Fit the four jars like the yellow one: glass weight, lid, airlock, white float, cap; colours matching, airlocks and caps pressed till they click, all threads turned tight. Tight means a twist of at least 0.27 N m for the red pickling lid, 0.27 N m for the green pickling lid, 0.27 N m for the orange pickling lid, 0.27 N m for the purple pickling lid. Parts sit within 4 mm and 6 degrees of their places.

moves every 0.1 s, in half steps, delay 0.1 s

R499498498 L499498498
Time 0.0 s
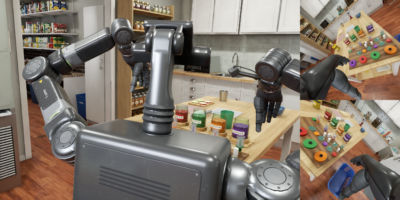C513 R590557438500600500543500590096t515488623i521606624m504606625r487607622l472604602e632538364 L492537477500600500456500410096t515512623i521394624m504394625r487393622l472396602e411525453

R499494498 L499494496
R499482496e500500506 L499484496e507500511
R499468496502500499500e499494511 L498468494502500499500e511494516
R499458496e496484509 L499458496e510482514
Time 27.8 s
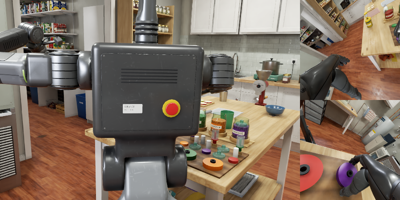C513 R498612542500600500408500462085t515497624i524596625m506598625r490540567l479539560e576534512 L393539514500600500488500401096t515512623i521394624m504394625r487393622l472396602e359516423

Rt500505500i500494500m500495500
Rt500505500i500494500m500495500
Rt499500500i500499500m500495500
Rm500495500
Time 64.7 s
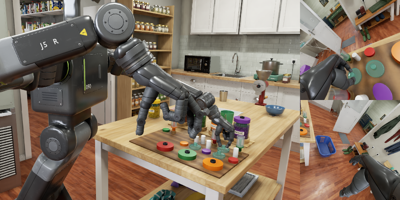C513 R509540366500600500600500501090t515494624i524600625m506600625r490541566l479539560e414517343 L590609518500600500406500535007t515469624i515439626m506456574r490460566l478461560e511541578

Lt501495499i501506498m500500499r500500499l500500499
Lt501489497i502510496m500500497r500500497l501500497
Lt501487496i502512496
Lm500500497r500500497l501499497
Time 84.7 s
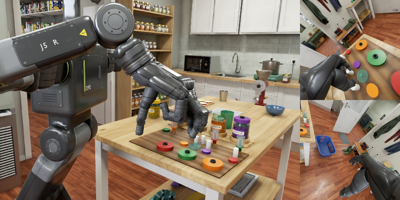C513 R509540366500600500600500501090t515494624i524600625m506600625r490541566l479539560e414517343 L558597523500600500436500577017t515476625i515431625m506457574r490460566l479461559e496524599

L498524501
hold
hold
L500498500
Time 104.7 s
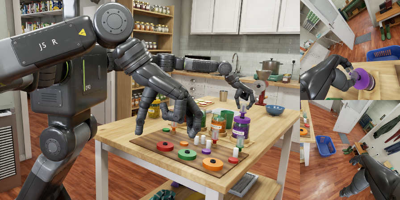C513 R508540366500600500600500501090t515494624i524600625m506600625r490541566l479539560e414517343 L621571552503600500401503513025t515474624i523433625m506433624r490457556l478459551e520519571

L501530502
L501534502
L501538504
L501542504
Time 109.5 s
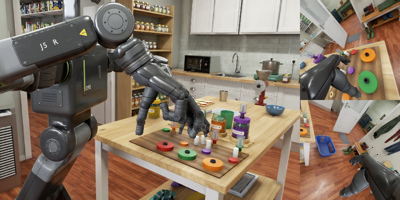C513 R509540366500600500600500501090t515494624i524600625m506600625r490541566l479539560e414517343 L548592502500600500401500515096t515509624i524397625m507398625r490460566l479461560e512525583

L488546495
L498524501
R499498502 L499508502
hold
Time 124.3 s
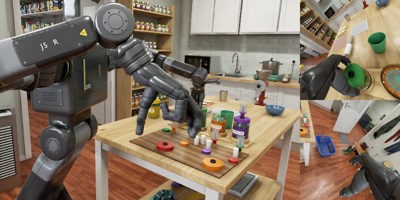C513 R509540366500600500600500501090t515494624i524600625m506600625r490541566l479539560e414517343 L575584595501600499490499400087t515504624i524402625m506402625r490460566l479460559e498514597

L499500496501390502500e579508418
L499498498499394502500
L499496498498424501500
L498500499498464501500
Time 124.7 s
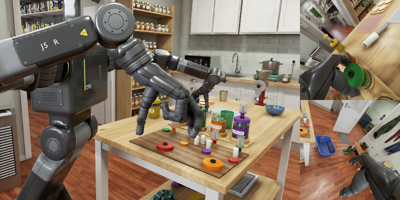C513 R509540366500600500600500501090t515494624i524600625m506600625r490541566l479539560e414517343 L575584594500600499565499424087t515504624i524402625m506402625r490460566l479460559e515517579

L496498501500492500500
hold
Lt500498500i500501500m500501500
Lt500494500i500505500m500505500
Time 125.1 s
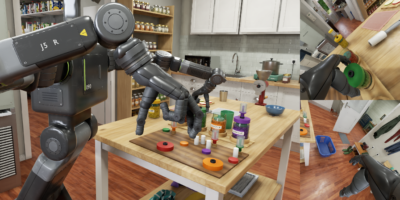C513 R509540366500600500600500501090t515494624i524600625m506600625r490541566l479539560e414517343 L575584594500600499568499427087t515504624i524402625m506402625r490460566l479460559e516518578

Lt500494500
Lt500494500i500504500m500505500
Lt500499500i500505500m500505500
L498500501i501500500m500505500
L498502501t500490501i500503501m500503500
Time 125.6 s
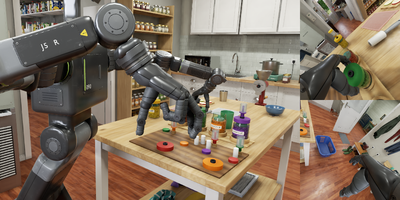C513 R509540366500600500600500501090t515494624i524600625m506600625r490541566l479539560e414517343 L575584594500600500568500426076t515499624i524408625m506408625r490460566l479460559e516518578

L499504498t501476500i499509501m500508500r500500497l500500498
L499504498t502465497i499516500m500513499
L498504501t502465496i499517500m500516498r500500497l501500497
Lr500500497
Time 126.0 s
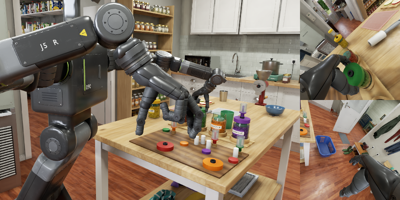C513 R509540366500600500600500501090t515494624i524600625m506600625r490541566l479539560e414517343 L575585594500600500568499426073t515496624i524408626m506408625r490460563l478460557e516518578

Li498518500r500500497l501499498
L499506502r500500497l500500498
L499504502500528500500r500500497l500500498
L497504503500566500500
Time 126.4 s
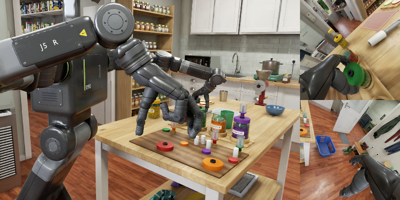C513 R509540366500600500600500501090t515494624i524600625m506600625r490541566l479539560e414517343 L575585594500600500567499426073t515496625i524408626m506409625r490460560l479460555e515518579

L497504505500590500500r500499497l500499498
L497504505500598500500
L497504505500600500500
L499504504500598500500t501466496r499499499l500499498
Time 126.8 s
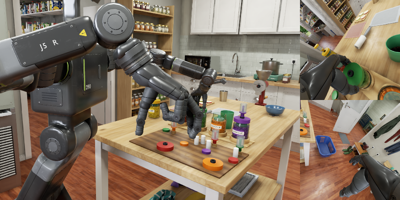C513 R509540366500600500600500501090t515494624i524600625m506600625r490541566l479539560e414517343 L575585594500600499519499402073t515496625i523408626m505409625r491459557l479459553e506515590

L499506502502600499500
L499506502501600498500
L499506502499600498500i499517500r500498499
L501504502500600500500
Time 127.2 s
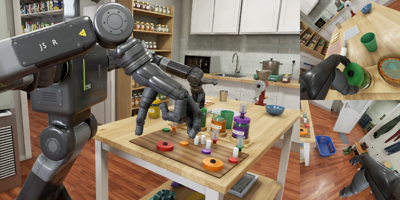C513 R509540366500600500600500501090t515494624i524600625m506600625r490541566l479539560e414517343 L575585594500600500452500412073t515496625i523408626m505409625r490458556l478458551e492515602

L501506502500600500500
L500506500500600500500
L500506500500600500500
L499506498498596499500
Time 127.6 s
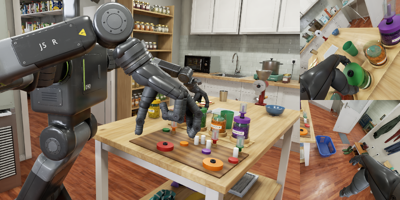C513 R508540366500600500600500501090t515494624i524600625m506600625r490541566l479539560e414517343 L575585595499600499404499472073t514496625i523408625m505408625r490457556l478458551e478517609

L501504496489584499500
L501504496486580502500
L501506496492590502500t505467496
L499506498505612495500
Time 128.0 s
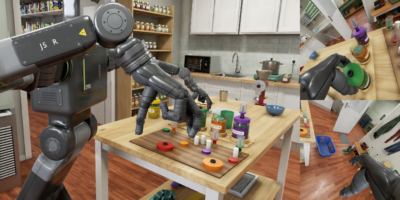C513 R508540366500600500600500501090t515494624i524600625m506600625r490541566l479539560e414517343 L575585595498600495403499524072t513496624i523408626m505408625r490457556l478458551e479517609

L499506498509622489500
L499506498506616490500
L499506496501600496500
L499506496498562501500
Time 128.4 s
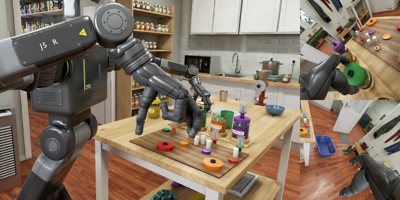C513 R509540366500600500600500501090t515494624i524600625m506600625r490541566l479539560e414517343 L576585595500600500448500585073t516496625i523408625m505409625r490457556l478458551e493520601

hold
L497504497498506501500
hold
hold
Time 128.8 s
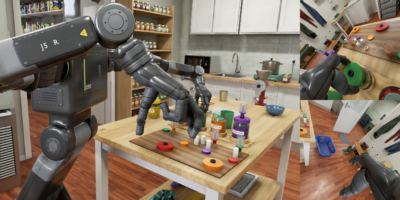C513 R509540366500600500600500501090t515494624i524600625m506600625r490541566l479539560e414517343 L576585595500600500472500596073t516496624i523408625m505409625r490457556l478458551e503523593

L498500499500500500500t501474498i499513500m501511499
Lt500491500i500504500m500504500
L498500499498502501500t500501500i500499500m500499500
Lt500501500i500499500m500499500
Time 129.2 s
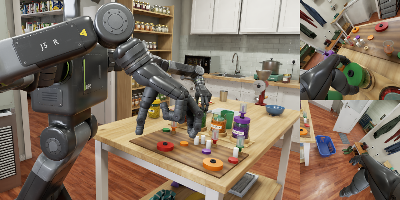C513 R509540366500600500600500501090t515494624i524600625m506600625r490541566l479539560e414517343 L576585595500600501472500596073t515497624i523408625m506409625r490457556l478458551e502523593

L498498499t500501500i500498500m500498500
L498496499500494500500t500501500i500498500m500498500
L498494501500468500500t500506500i500494500m500494500r500501501l500501501
L498494501500438500500t500507500i500495500m501495500r500501502
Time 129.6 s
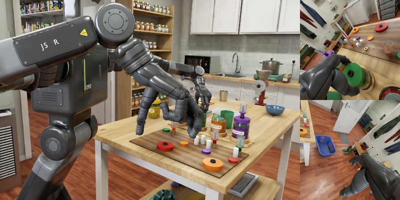C513 R509540366500600500600500501090t515494624i524600625m506600625r490541566l479539560e414517343 L576586595500600500472500596079t515500624i523406625m505407625r490457556l478458551e502523593

L494496502499422498500t500504500i500498500m501497500r500502506l500501504
L494496500499418498500i500501500r500501504l501501504
L496498499500418500500t500498500r500502506l501501506
L499496498500420500500r500501505
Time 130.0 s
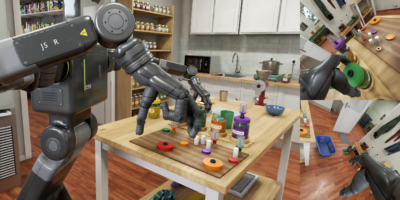C513 R509540366500600500600500501090t515494624i524600625m506600625r490541566l479539560e414517343 L575585595500600500430500571089t515506624i523402625m506402625r490459560l478460554e486519605

L499498498500424500500l500501504
L499498498499430498500l500500502
L499498498500432500500r500500501l500500501
L499498498500430500500
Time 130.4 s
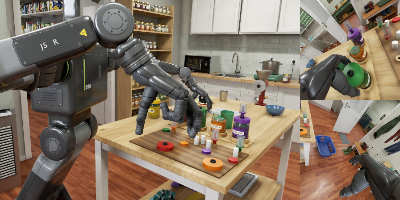C513 R509540366500600500600500501090t515494624i524600625m506600625r490541566l479539560e414517343 L575585595500600500403500526087t515504624i523402625m506402625r490460565l478461559e477518609

L499498498500428500500
L500498500500428500500
L500498500500422500500
Re499500498 L502498499500410500500e541496483
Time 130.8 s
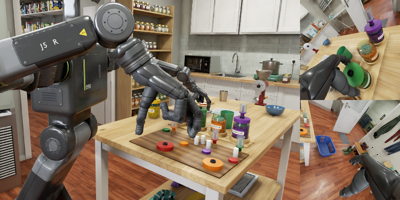C513 R509540366500600500600500501090t515494624i524600625m506600625r490541566l479539560e414517343 L574585595500600500404499471087t515504624i523402625m506402625r490460566l478461559e478518609

L502498499500400500500
L502496499500390500500
L499500498500384500500e588502449
L499500498501382502500
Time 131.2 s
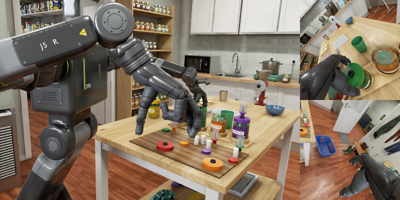C513 R509540366500600500600500501090t515494624i524600625m506600625r490541566l479539560e414517343 L575585595500600499439499420087t515504624i523402625m506402625r490460566l478461559e488518604

L499498498501382502500
L499498496501380502500e585510423
L499498496501392502500
L499496496499434502500
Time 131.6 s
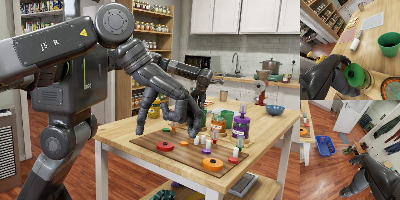C513 R509540366500600500600500501090t515494624i524600625m506600625r490541566l479539560e414518343 L575585594501600500528500404087t515504624i523402625m506402625r490460566l478461559e509520587

L496500499499474502500
hold
hold
hold
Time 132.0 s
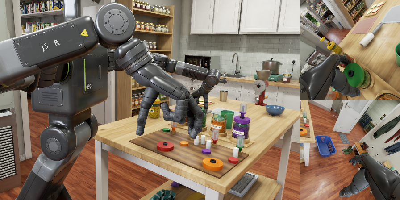C513 R509540366500600500600500501090t515494624i524600625m506600625r490541566l479539560e414518343 L575585594500600500547500412087t515504624i524402625m506402625r490460566l478461559e511521585

Lt500498500i500501500m500501500
Lt500494500i500505500m500506500
Lt500494500i500505500
Lt500494500i500505500m500505500
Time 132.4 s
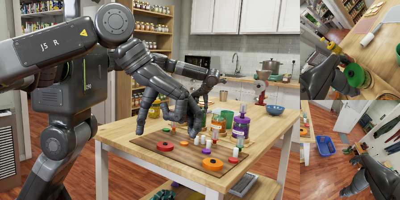C513 R509540366500600500600500501090t515494624i524600625m506600625r490541566l479539560e414518343 L575585594500600500547500412083t515502624i523404625m506404625r490460566l478461559e511521585

Lt500499500i500505500m500505500
L498500501t500497500i500501500m500501500
L498506501t501477500i500510501m500510500r500500499l500500499
L499510498t502457495i499519500m500518498r500500497l501500497
L498514501t504447489i498526499m500524496
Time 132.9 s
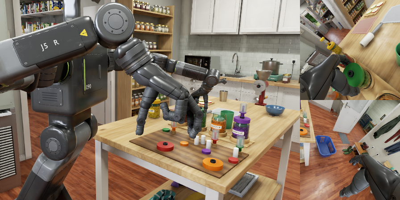C513 R509540366500600500600500501090t515494624i524600625m506600625r490541566l479539560e414518343 L575586594500600500547500411074t515498624i524408625m506409625r490460565l478461559e511521584

L498516501t504449489m500524496r500500497
L499516502t504449488i498527498m499526495r500500497l501500498
L499518502l500500498
L499520502r500500497l500500498
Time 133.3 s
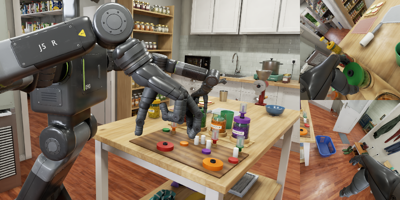C513 R508540365500600500600500501090t515494624i524600625m506600625r490541566l479539560e414518343 L575586594501600500546499411072t515496625i524408625m506409625r490460561l479461556e511521584

Lt504449487r500500497l500500498
L499522502
L499522502501524502500r500499498l500499498
L499522504500562500500
L499520504498588501500
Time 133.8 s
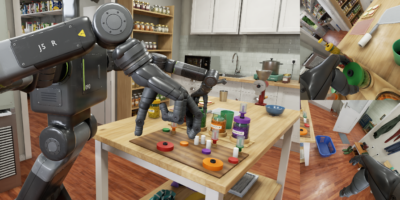C513 R508540365500600500600500501090t515494624i524600625m506600625r490541566l479539560e414518343 L575586594501600500537500407072t515496624i524408625m505409625r490460558l479460553e510521585

L499522504499598502500r499499499l500499499
L499522504501600502500
L499522504501600502500
L501522502501600502500m501525496r500499499l500499499
